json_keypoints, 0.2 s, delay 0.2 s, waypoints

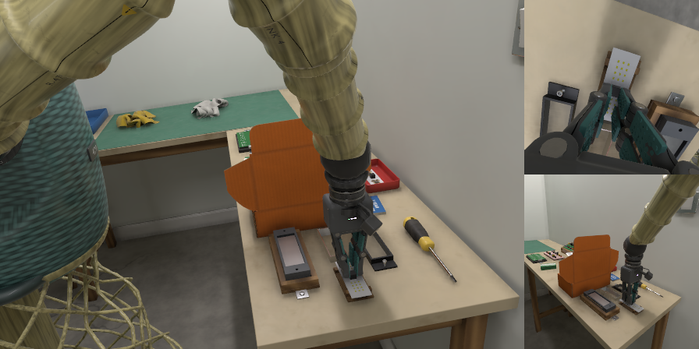R 662 -184 39, 0 1 -100, -100 3 0, 12. Camera 456 -809 549, 9 90 -42, 98 -15 -12
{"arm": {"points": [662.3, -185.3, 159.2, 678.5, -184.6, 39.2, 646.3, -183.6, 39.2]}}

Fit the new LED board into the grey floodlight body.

{"arm": {"points": [662.3, -184.6, 189.2, 677.0, -184.2, 69.2, 647.5, -183.6, 69.2]}}
